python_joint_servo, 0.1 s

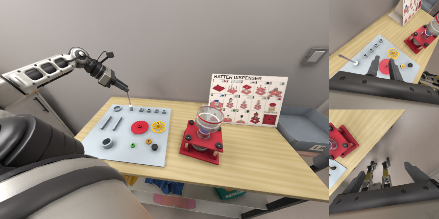R joints 116 48 -93 115 -67 97 -112, 365 -172 330, 0 0 -100, 0 -100 0, 110. L joints 104 109 -95 98 -65 67 -44, 372 519 267, 59 -32 -74, -49 -87 0, 27. Torso joints 467. Base. Head 39 39. Camera 107 54 531, 60 49 -63, 63 -78 0
right.servo_j([2.031, 0.838, -1.629, 2.011, -1.170, 1.694, -1.952])
right.gripper.move(0.110)
left.servo_j([1.820, 1.905, -1.666, 1.706, -1.140, 1.164, -0.776])
left.gripper.move(0.027)
torso.move(0.467)
base.move(0.000, 0.000, 0.000)
head.move(0.678, 0.681)

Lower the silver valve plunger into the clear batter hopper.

left.servo_j([1.766, 1.796, -1.611, 1.594, -1.249, 1.222, -0.664])
